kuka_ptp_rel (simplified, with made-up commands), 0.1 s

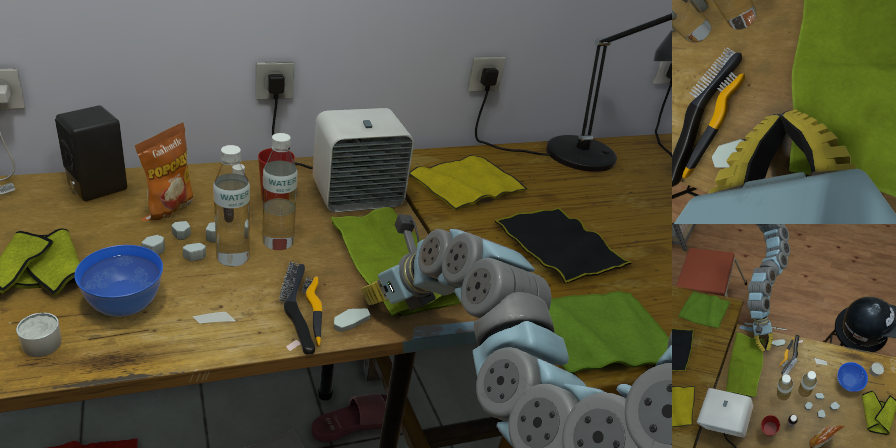R joints 4 -3 -16 29 -9 -24 142, 612 95 762, 64 20 -74, 30 -95 0, 0. Torso joints 285. Base. Camera -135 515 1471, 75 -34 -56, -37 -93 7

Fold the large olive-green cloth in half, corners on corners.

PTP_REL {A1 0.06, A2 -0.07, A3 0.04, A4 0.07, A5 0.17, A6 -0.05, A7 -0.14}
